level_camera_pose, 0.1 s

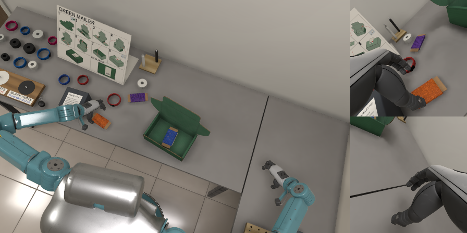R 496 1244 198, 0 100 0, -28 0 96, 72, tips 15 3 125, 21 90 126, 4 91 125. L -315 1288 503, 9 99 -5, -53 0 -85, 72, tips 15 -3 125, 21 -90 125, 4 -90 125. Base. Camera 1381, 5 93 36, 100 -5 0
R624811300500600500472500596072t500500500i500500500m500500500 L421822376509599495447500415072t500500500i500500500m500500500 B500500500

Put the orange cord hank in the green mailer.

L421826375509599495448500415072
